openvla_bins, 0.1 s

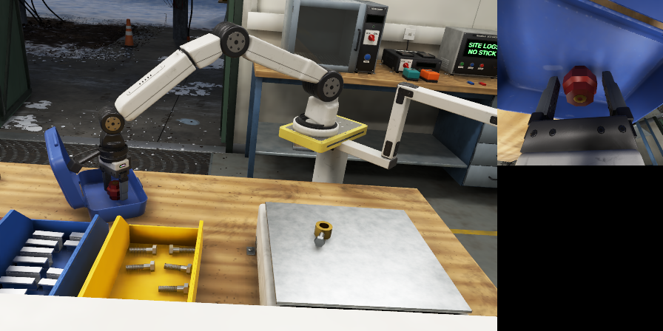R -337 63 1050, -8 90 43, -78 -32 54, 57. Camera 1441, 8 -90 -43

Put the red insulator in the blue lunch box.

128 125 127 128 128 128 213
